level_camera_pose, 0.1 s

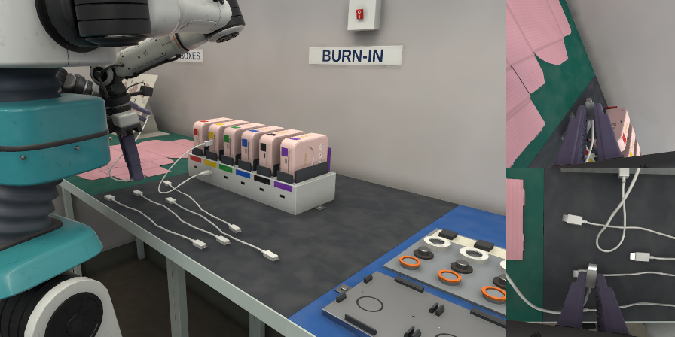R -297 291 955, 14 99 10, 58 0 -81, 15. L -326 173 1178, 78 44 44, 44 -89 10, 12. Base. Camera 349, 0 28 96, 100 0 0
R426573489514599510558500419015 L419543545578544544544411510012 B500500500

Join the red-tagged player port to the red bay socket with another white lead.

R425573495514599510560500420000 L420546543586538534538408508000
